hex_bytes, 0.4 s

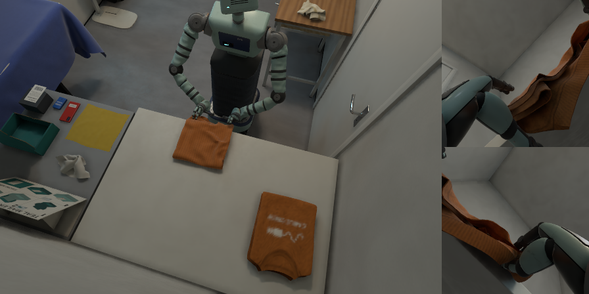R -140 1309 791, -31 -8 -95, 3 -100 8, 3, tips 13 26 105, 19 42 105, 1 42 106. L 55 1329 740, -32 -5 -95, -2 100 -5, 81, tips 13 17 100, 17 -92 103, 4 -96 102. Base. Camera 1315, 1 91 42, 100 -1 0

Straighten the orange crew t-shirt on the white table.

800800800800800800FFF8008008008008008008008008007FA80E8848427FF80D000800800800800800800800800800800800800
